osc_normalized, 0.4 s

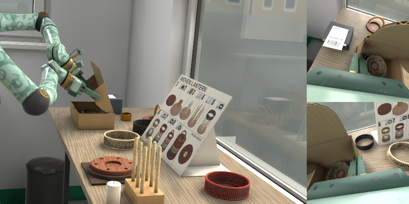R 526 -103 142, 89 -3 -46, -3 -100 0, 2. L 532 104 143, 72 1 -70, 2 -100 1, 2. Base. Camera 108 -1940 535, 33 92 -21, 94 -32 8

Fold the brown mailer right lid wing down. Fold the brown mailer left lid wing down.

[-0.092, 0.008, -0.122, 0.005, -0.382, -0.007, 1.00, -0.098, -0.004, -0.118, -0.021, -0.393, 0.020, 0.99, 0.000, 0.000, 0.000]
